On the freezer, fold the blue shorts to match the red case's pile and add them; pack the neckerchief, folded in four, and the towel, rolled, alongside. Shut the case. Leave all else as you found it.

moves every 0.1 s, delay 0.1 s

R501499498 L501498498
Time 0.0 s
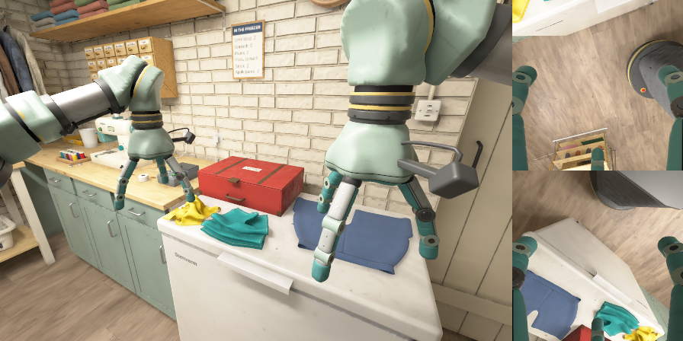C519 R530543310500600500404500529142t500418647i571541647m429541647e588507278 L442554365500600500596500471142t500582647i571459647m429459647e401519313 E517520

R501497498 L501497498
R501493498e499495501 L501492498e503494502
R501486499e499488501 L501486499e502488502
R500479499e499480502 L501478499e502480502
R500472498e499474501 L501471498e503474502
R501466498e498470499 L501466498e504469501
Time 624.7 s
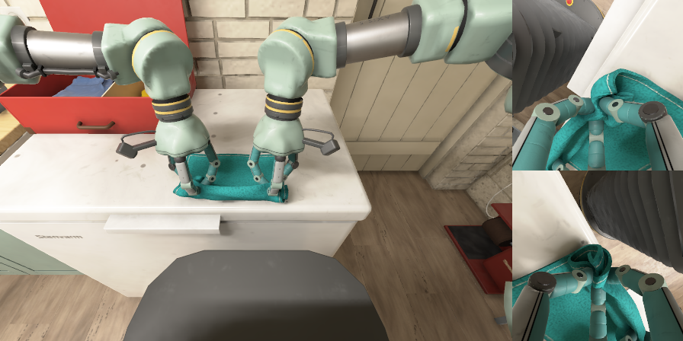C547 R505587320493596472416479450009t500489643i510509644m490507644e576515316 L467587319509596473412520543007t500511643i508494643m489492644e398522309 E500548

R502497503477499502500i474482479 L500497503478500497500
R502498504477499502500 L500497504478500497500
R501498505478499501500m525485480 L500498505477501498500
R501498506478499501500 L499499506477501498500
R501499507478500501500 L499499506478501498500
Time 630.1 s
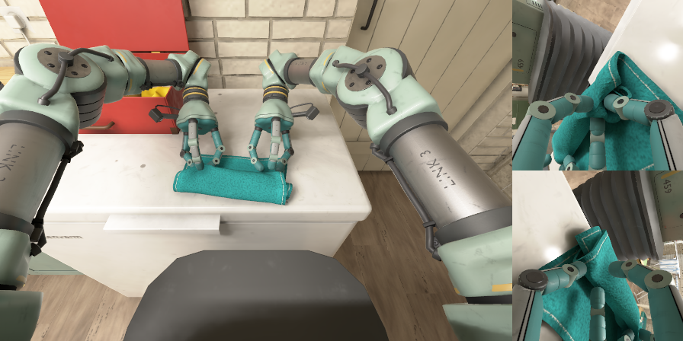C547 R505588335492551414418447477031t500477647i520512647m480512647e542539325 L467589334513551415416552518014t500517644i512493643m488493644e429537324 E500548

L501499496t500501501i502499501m498499501
L501499495t500501501i502499501m498499502
Lt500501501
Li502499501
Li501499501
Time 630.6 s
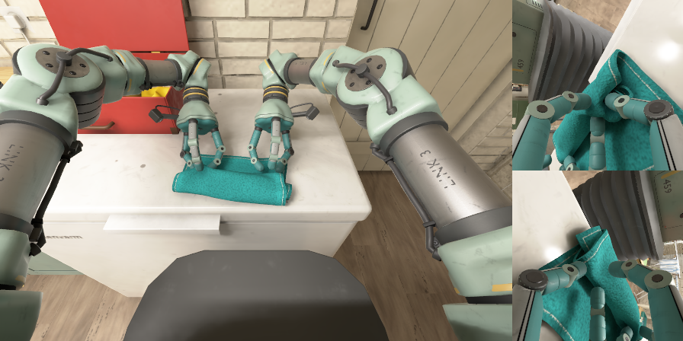C547 R505588335492551414418448477031t500477647i520512647m480512647e542539325 L467589334513551415416552518020t500519646i515491645m485491646e428537324 E500548

hold
hold
R501498495502500500500 L500498495502500501500
R501497496504500500500t500499500i501501500m499501500 L500497493503500501500t500502500i501499500m498499500
R502495496507500500500e516494500 L500495490506499501500t500504500i504498500m496498500
R501494496510500501500t500498500i502501500m498501500 L501493488508499500500t500504500m495497500
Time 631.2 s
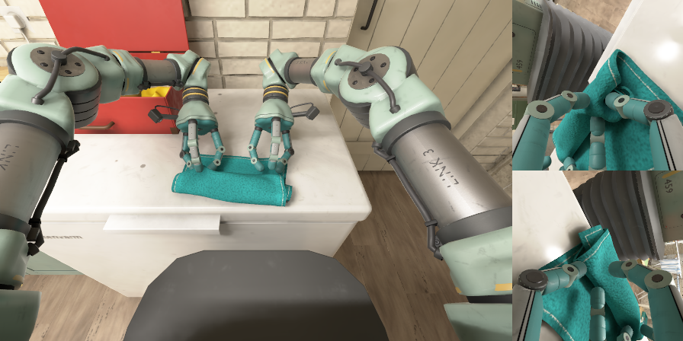C547 R506588335492552415418448476031t500477647i520512647m480512647e543538325 L467589333513552416416551518022t500519646i516490646m484491646e427537323 E500548

R501492497513501501500 L501492488511499500500t500506500i505497500m494497500
R500491497515501500500t500497500i503501500m497501500 L501491487513499501500t500505500i504498500
R500490498517501499500m498501500 L501490487516499501500t500506500i506497500m494497500
R500490497518501498500t500497500i503502500m497502500 L501490487519499502500
R500489498519501498500 L501490489521499502500t500506500i506496500m494496500
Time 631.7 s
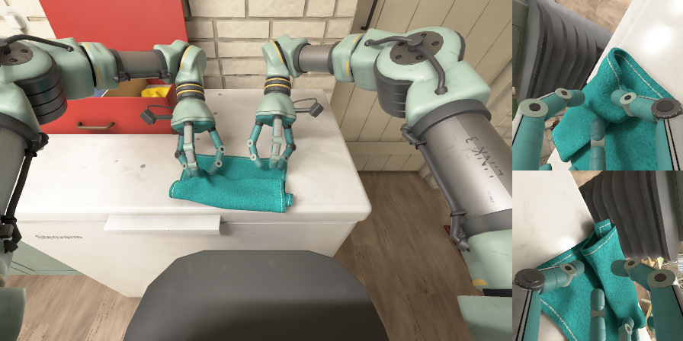C547 R506586335492566426418453467037t500473647i523513647m477513647e553532324 L467586329513564425415547525037t500527646i523487646m477487646e416533320 E500548

R500489498518501499500 L501489491521499502500
R500488499517500499500t500499500 L501488495518499502500i503498500
R500488499515500500500 L501487498515500501500
R501488500513500500500 L500486501513500501500
R501488500513501500500 L500485502513500501500
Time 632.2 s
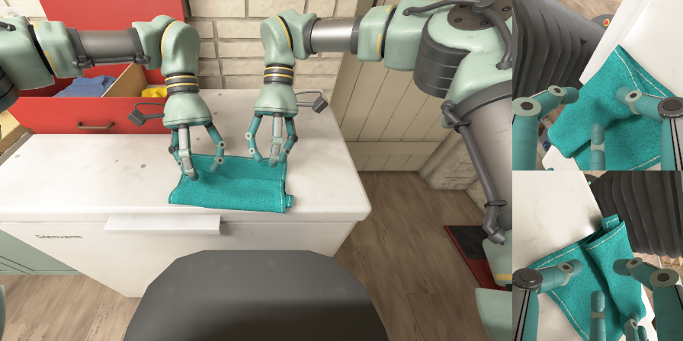C547 R506583336493583444417464457042t500471647i525515647m475514647e562522322 L467583327512583445414536536050t500533646i528483646m471483646e406526315 E500548

R501488500513501500500 L499484504513499501500
R501488500513501500500 L499485504513499501500t500501500i501500500m499500500
R502489500513500500500 L499486505513499501500
R502490501512500499500 L499489506513500502500t500499500i499501500m501500500
R502492501512500500500 L498492506512500502500t500499500i500500501m500500501
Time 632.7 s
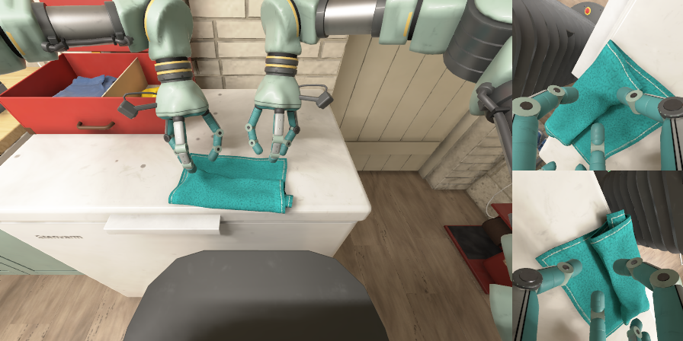C547 R506579337492592461417472452042t500471647i525515647m475514647e567516318 L467578330511592461413528541051t500534646i529483646m471483646e403520311 E500548

R501493502511501500500 L498494507511500501500t500501500i500499500
R501495502510501500500 L498496507509500501500t500497500i495502499m504503499
R501495503509501500500 L497496508509500501500t500499501i499501500m502501500
R501496503509500500500 L496497508509499501500t500496499i495503498m505503498
R501496503509500500500 L496497508509499501500t500501500i501500500m500499500
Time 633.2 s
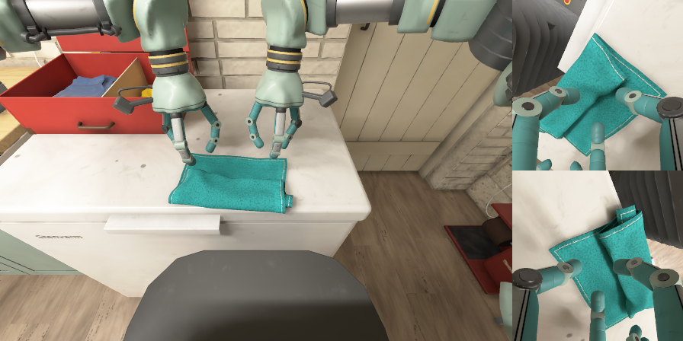C547 R506576339492597475416480449042t500471647i525515647m475514647e570511316 L466576333509597476412519544046t500532646i526484646m473485646e402517309 E500548

R501496504509500500500 L496497509509500501500t500499500m500500501
R502496504509500500500 L495497509509500501500t500501501i501499501m499499501
R502496505509500500500 L494498510509500501500t500496499i496503499m505503499
R502497504509500499500 L494498510509500500500t500498500i499501501m501501500
R501497505509501500500 L494498511509500501500t500496499i496502499m505503498
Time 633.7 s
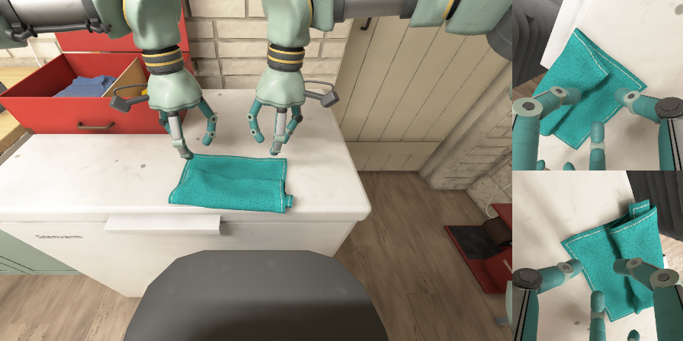C547 R507575341492599488416487447042t500471647i525515647m475514647e572509314 L463575338508599488412513546045t500531647i526485646m474485647e399516307 E500548

R501498504508501500500 L494498510508499501500t500501501i501499501m499500501
R501498504507500500500 L495499509507499501500t500500501
R502498503505500500500 L497499506505500500500m498499501
L498499504504500500500
R501499500
